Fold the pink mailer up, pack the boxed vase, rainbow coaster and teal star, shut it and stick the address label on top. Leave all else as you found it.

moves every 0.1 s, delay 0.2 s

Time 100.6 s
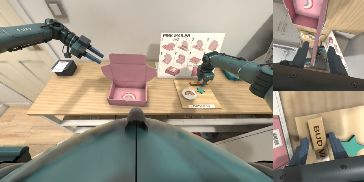C553 R619636368528596502506500400044e602555298 L454580363576564495506500600040e393531294 E500553

R500500500500500500492
hold
R500500500500500500492
hold
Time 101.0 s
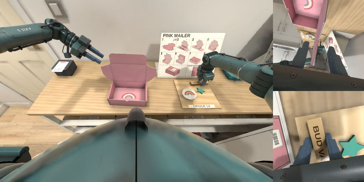C553 R619636368528596502506500400028e602555298 L454580363576564495506500600040e393531294 E500553

hold
hold
R500500500500500500492
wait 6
R496478495500498500500
R490459488500494500500
R482460479500485500500e535471476
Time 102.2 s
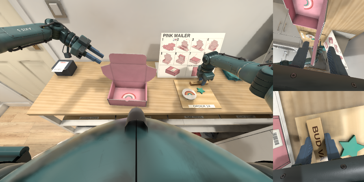C553 R619636368528596501506500400026e604553297 L454581363576564495506500600040e393531294 E500553

R474476470499476500500
R468485464499470500500
R465486462499468500500
R463486461499468500500
